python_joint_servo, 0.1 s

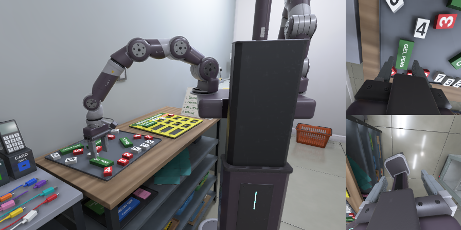R joints 10 -6 29 129 0 28 2, 291 -230 240, 0 0 -100, -21 -98 0, 94. L joints 112 56 23 63 0 38 -44, -126 642 65, 0 0 -100, 93 -38 0, 53. Torso joints 824. Base. Camera -842 252 457, 95 9 -30, 9 -100 -2
right.servo_j([0.181, -0.100, 0.512, 2.248, 0.000, 0.481, 0.036])
right.gripper.move(0.094)
left.servo_j([1.959, 0.977, 0.408, 1.093, -0.002, 0.663, -0.772])
left.gripper.move(0.053)
torso.move(0.824)
base.move(0.000, 0.000, 0.000)

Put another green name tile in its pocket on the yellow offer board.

left.servo_j([1.958, 0.990, 0.409, 1.086, -0.002, 0.657, -0.772])
